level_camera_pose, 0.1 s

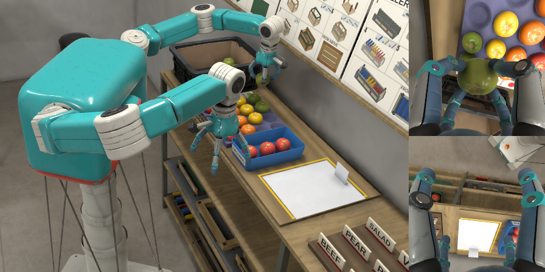R 72 726 970, 0 100 0, 23 0 97, 126, tips 0 -73 123, 72 0 123, 0 72 123, -72 0 123. L 256 814 1575, 0 98 19, -11 19 -98, 47, tips 0 30 122, 28 0 122, 0 -31 123, -31 0 123. Base. Camera 1011, 2 57 82, 100 -4 0
R518682493500600500523500597126t500500500i500500500m500500500r500500500 L564704644500598519489519402047t500500500i500500500m500500500r500500500 B500500500

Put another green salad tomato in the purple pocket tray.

L570712637503598520476521405032t500492497i490502497m499511497r513502496
